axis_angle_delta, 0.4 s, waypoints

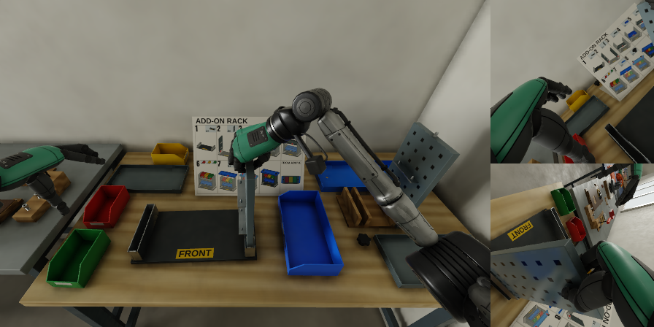R 499 -8 291, 44 4 -90, -19 98 -5, 11, tips 14 32 124, 18 59 125, 3 57 125, -13 55 122, -27 54 108. L 421 344 314, 36 -11 -93, -88 29 -38, 96, tips 15 12 123, 21 -106 124, 4 -106 125, -13 -107 122, -28 -104 102. Base. Head 0 38. Camera 98 0 633, 77 0 -64, 0 -100 0

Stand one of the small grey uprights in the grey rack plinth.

right position: 0.0 0.0 0.0; gripper: 1.5; thumb: 0.0 -0.3 0.0; index: 0.0 0.2 0.0; middle: 0.0 0.2 0.0; ring: 0.0 0.2 0.0; little: 0.0 0.2 0.0
left position: 0.0 0.0 0.0
base: 0.0 0.0 0.0
head: -0.1 0.0
